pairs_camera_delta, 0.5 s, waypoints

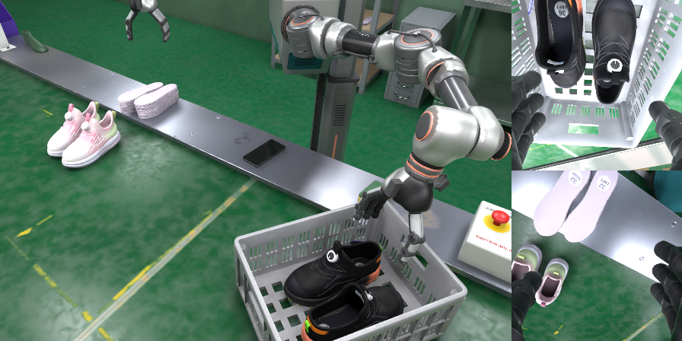R -382 -478 1409, 1 83 56, 100 0 -2, 109, tips 0 -64 145, 23 62 147, 0 63 147, -23 63 147. L 255 123 782, -24 81 54, 36 59 -72, 104, tips 0 62 145, 23 -60 147, 0 -60 147, -23 -60 147. Camera 833, 0 -77 -64

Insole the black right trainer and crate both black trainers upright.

R: position x=+0 y=+0 z=+0 rotation rx=+0.0 ry=-0.7 rz=+0.1 grip=+2 thumb thumb_x=+0 thumb_y=+0 thumb_z=+0 index index_x=+0 index_y=+0 index_z=+0 middle middle_x=+0 middle_y=+0 middle_z=+0 ring ring_x=+0 ring_y=+0 ring_z=+0 | L: position x=+1 y=-1 z=+1 rotation rx=+0.2 ry=+0.2 rz=-0.3 grip=+1 thumb thumb_x=+0 thumb_y=+1 thumb_z=+0 index index_x=+0 index_y=+0 index_z=+0 middle middle_x=+0 middle_y=+0 middle_z=+0 ring ring_x=+0 ring_y=+0 ring_z=+0
